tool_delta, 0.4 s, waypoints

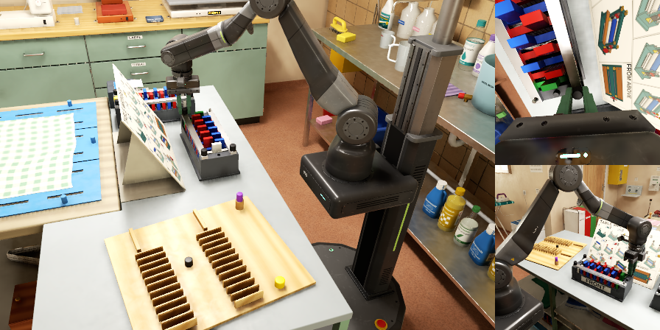R -205 679 1317, 0 100 0, -99 0 -17, 19. Base. Camera 1630, 2 57 82, 100 -3 0

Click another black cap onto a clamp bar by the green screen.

R500500506500500500481 B500500499
